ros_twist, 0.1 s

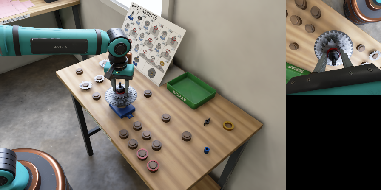R 582 -275 121, 0 0 -100, -57 82 0, 42. Base. Camera 97 -847 789, 54 49 -69, 68 -73 0

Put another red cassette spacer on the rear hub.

twist: {linear: {x: -0.002, y: -0.003, z: 0.002}, angular: {x: 0.01, y: 0.01, z: 0.04}}
gripper: {position: 0.055}
cmd_vel: {linear: {x: 0.000, y: 0.000}, angular: {z: 0.00}}
